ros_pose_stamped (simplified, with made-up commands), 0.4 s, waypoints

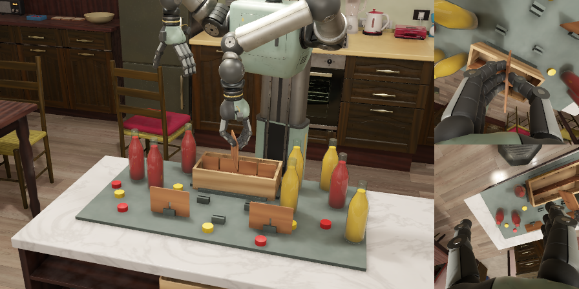R 446 -191 399, 0 0 -100, 0 100 0, 126, tips 0 -75 145, 23 74 147, 0 74 147, -23 74 147. L 533 122 222, -5 8 -100, 59 -80 -9, 0, tips 0 10 144, 23 -8 146, 0 -7 146, -23 -6 147. Base. Camera 1745 788 824, -78 -48 -41, -53 85 1
right_pose: {position: {x: 0.4461, y: -0.1910, z: 0.3994}, orientation: {x: -0.001, y: -1.000, z: 0.000, w: 0.002}}
right_gripper: {position: 0.1261}
right_thumb: {thumb_x: 0.0000, thumb_y: -0.0753, thumb_z: 0.1451}
right_index: {index_x: 0.0230, index_y: 0.0736, index_z: 0.1467}
right_middle: {middle_x: 0.0000, middle_y: 0.0736, middle_z: 0.1467}
right_ring: {ring_x: -0.0230, ring_y: 0.0736, ring_z: 0.1467}
left_pose: {position: {x: 0.5329, y: 0.1223, z: 0.2222}, orientation: {x: -0.949, y: -0.313, z: 0.014, w: 0.045}}
left_gripper: {position: 0.0000}
left_thumb: {thumb_x: 0.0000, thumb_y: 0.0098, thumb_z: 0.1444}
left_index: {index_x: 0.0230, index_y: -0.0075, index_z: 0.1462}
left_middle: {middle_x: 0.0000, middle_y: -0.0067, middle_z: 0.1464}
left_ring: {ring_x: -0.0230, ring_y: -0.0059, ring_z: 0.1465}
base: {forward: 0.0000, left: 0.0000, turn_left: 0.000}

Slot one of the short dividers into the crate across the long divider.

right_pose: {position: {x: 0.4463, y: -0.1911, z: 0.3996}, orientation: {x: -0.001, y: -1.000, z: 0.000, w: 0.001}}
left_pose: {position: {x: 0.4751, y: 0.0907, z: 0.2114}, orientation: {x: -0.989, y: -0.137, z: 0.006, w: 0.048}}
left_thumb: {thumb_x: 0.0000, thumb_y: -0.0047, thumb_z: 0.1376}
left_index: {index_x: 0.0230, index_y: -0.0006, index_z: 0.1434}
left_middle: {middle_x: 0.0000, middle_y: 0.0012, middle_z: 0.1427}
left_ring: {ring_x: -0.0230, ring_y: 0.0018, ring_z: 0.1429}
base: {forward: -0.0001, left: -0.0001, turn_left: 0.000}
